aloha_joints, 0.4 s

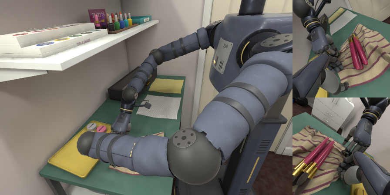R joints 69 12 -99 76 72 -35 1, 529 96 480, 1 2 -100, 38 92 2, 0, tips 15 49 121, 22 57 126, 4 50 124, -13 49 122, -27 50 109. L joints 67 42 -89 69 -62 61 96, 548 201 488, 0 0 -100, 11 99 0, 40, tips 15 -19 124, 21 -75 125, 4 -74 125, -13 -75 121, -27 -77 109. Torso joints 729. Base. Camera 368 624 1021, 8 -86 -50, -100 -6 -6
[1.173, 0.726, -1.557, 1.208, -1.080, 1.060, 1.679, 0.42, 0.015, -0.019, 0.124, 0.021, -0.075, 0.125, 0.004, -0.074, 0.125, -0.013, -0.075, 0.121, -0.027, -0.077, 0.109, 1.205, 0.214, -1.723, 1.330, 1.256, -0.607, 0.016, 0.00, 0.015, 0.049, 0.121, 0.022, 0.057, 0.126, 0.004, 0.050, 0.124, -0.013, 0.049, 0.122, -0.027, 0.050, 0.109, 0.729, 0.000, 0.000, 0.000]

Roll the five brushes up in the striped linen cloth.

[1.157, 0.711, -1.558, 1.196, -1.083, 1.045, 1.671, 0.42, 0.015, -0.019, 0.125, 0.021, -0.074, 0.125, 0.004, -0.075, 0.125, -0.013, -0.075, 0.121, -0.027, -0.077, 0.109, 1.204, 0.221, -1.723, 1.337, 1.255, -0.607, 0.017, 0.00, 0.018, 0.065, 0.112, 0.020, 0.040, 0.119, 0.004, 0.046, 0.121, -0.013, 0.049, 0.122, -0.027, 0.050, 0.109, 0.729, 0.000, 0.000, 0.000]
